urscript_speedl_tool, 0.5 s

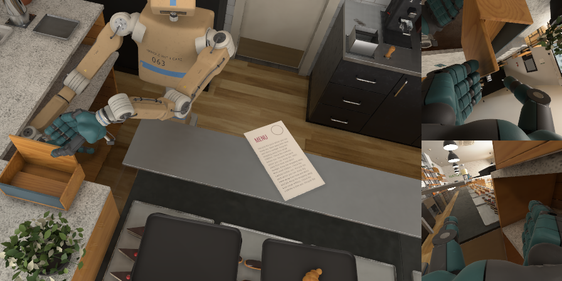R -483 1404 770, 84 7 -54, -54 21 -81, 156, tips 0 -96 181, 43 93 184, 14 93 184, -14 93 184, -43 93 184. L -444 1072 676, -83 45 -34, 23 -28 -93, 55, tips 0 42 180, 43 -39 183, 14 -39 183, -14 -39 183, -43 -39 183. Camera 2516, 8 83 56, 100 -9 0

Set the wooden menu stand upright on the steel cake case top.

speedl(in_tool([0.000, 0.001, 0.000, 0.00, 0.00, 0.00]), a=5) # right
rq_move(0) # right
set_thumb([0.000, 0.000, 0.000]) # right
set_index([0.000, 0.000, 0.000]) # right
set_middle([0.000, 0.000, 0.000]) # right
set_ring([0.000, 0.000, 0.000]) # right
set_little([0.000, 0.000, 0.000]) # right
speedl(in_tool([0.045, -0.057, 0.100, 0.23, 0.01, -0.01]), a=5) # left
rq_move(183) # left
set_thumb([0.000, -0.012, -0.001]) # left
set_index([0.000, 0.007, 0.000]) # left
set_middle([0.000, 0.007, 0.000]) # left
set_ring([0.000, 0.007, 0.000]) # left
set_little([0.000, 0.007, 0.000]) # left
